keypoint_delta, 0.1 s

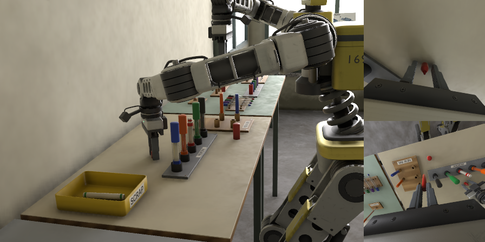R 128 203 1407, 0 100 0, -29 0 -96, 12. L -109 450 1212, 0 100 0, -26 0 97, 38. Base. Camera 464, -1 28 96, 100 5 0

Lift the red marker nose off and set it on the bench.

R500500500497500489503500511 L500500500499501504502501495 B500500500
